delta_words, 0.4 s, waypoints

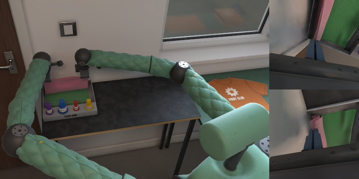R -221 1057 1230, -9 92 37, 22 38 -90, 2. L -415 1057 1181, -9 92 37, 22 38 -90, 2. Base. Camera 1188, 5 68 73, 100 -7 0

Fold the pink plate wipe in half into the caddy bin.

R right 12 down 42 near 48 tipnear 11 tipright 3 open 1 L right 13 down 41 near 48 tipnear 10 tipright 2 close 1
